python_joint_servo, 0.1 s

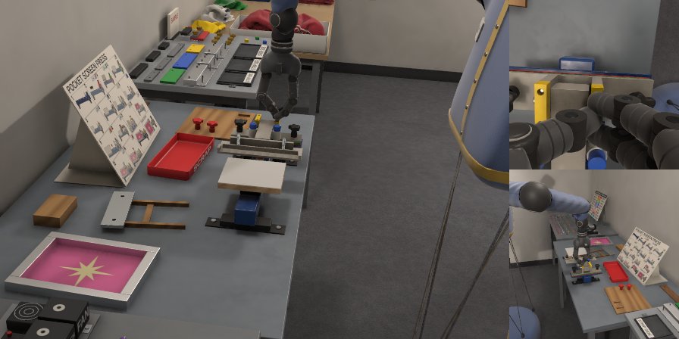R joints 105 69 -119 123 -75 -4 -36, 574 -444 152, 0 0 -100, -100 3 0, 0, tips 0 -4 174, 15 3 176, -15 3 176. Torso joints 780. Base. Camera 488 1346 801, 7 -90 -42, -99 -10 5
arm.servo_j([1.841, 1.203, -2.083, 2.148, -1.302, -0.064, -0.627])
arm.gripper.move(0.000)
arm.move_thumb(0.000, -0.004, 0.174)
arm.move_index(0.015, 0.003, 0.176)
arm.move_middle(-0.015, 0.003, 0.176)
torso.move(0.780)
base.move(0.000, 0.000, 0.000)

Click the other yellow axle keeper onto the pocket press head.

arm.servo_j([1.844, 1.203, -2.080, 2.154, -1.307, -0.063, -0.621])
arm.move_thumb(0.000, 0.010, 0.166)
arm.move_index(0.015, -0.007, 0.171)
arm.move_middle(-0.015, -0.007, 0.171)
